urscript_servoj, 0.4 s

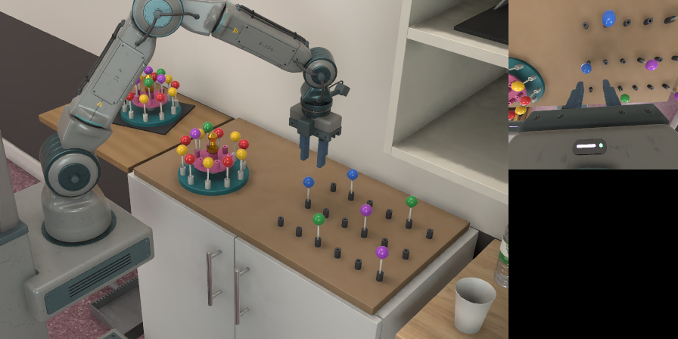R joints 24 28 -17 91 10 62 -47, 492 -315 174, 1 1 -100, 5 -100 -1, 36. Torso joints 460. Base. Camera -565 -1136 976, 61 58 -53, 69 -72 1
servoj([0.4234, 0.4912, -0.2948, 1.5915, 0.1725, 1.0791, -0.8136])
rq_move(172)
set_torso([0.460])
set_base([0.000, 0.000, 0.0000])

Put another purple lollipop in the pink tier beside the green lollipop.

servoj([0.5879, 0.7104, -0.2895, 1.2879, 0.2072, 1.1656, -0.9192])
